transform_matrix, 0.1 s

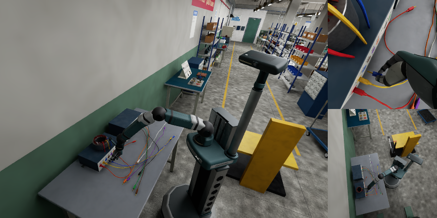R 693 -226 57, 66 26 -70, -55 -47 -69, 0, tips 16 37 124, 17 58 126, 7 45 63. Base. Camera 698 741 1108, -33 -79 -51, -94 34 8
matrix: 0.508 -0.550 0.663 0.693 -0.844 -0.470 0.258 -0.226 0.170 -0.691 -0.703 0.057; gripper: 0.000; thumb: 0.016 0.037 0.124; index: 0.017 0.058 0.126; middle: 0.007 0.045 0.063
base: 0.000 0.000 0.000

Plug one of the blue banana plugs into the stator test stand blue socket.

matrix: 0.504 -0.553 0.664 0.694 -0.847 -0.465 0.256 -0.228 0.167 -0.691 -0.703 0.055; thumb: 0.018 0.045 0.121; index: 0.017 0.047 0.122
